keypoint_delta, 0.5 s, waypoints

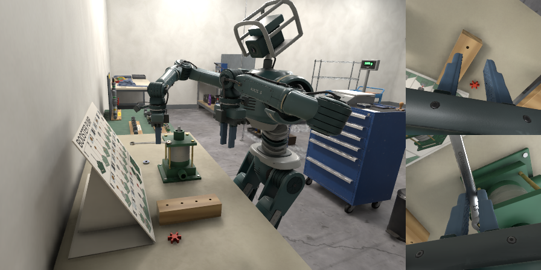R -171 343 1020, 1 100 0, -12 0 99, 13. L 93 271 813, 1 100 0, 56 0 -83, 31. Base. Camera 523, 1 29 96, 100 -4 0

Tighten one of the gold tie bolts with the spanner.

R500500504495500513502500487 L500500500 B500500500
